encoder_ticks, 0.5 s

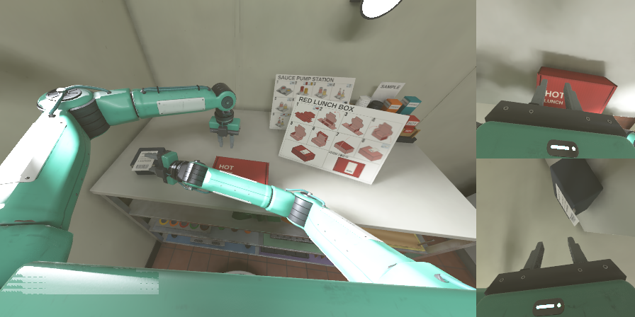R joints 48 -5 -74 89 -163 26 -43, 508 352 151, 35 93 -16, -36 -3 -93, 50. L joints 94 25 -99 88 94 -83 56, 630 81 144, 0 0 -100, -12 -99 0, 35. Torso joints 690. Base. Head 3 47. Camera 136 6 600, 67 4 -74, 5 -100 0
2591,1994,1205,3065,194,2349,1558,50,3122,2329,926,3051,3122,1101,2684,35,690,0,0,2048,2083,2587

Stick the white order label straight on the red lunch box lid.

2535,1968,1230,3002,233,2304,1450,37,3122,2329,926,3051,3122,1101,2684,35,690,0,0,2048,2083,2587
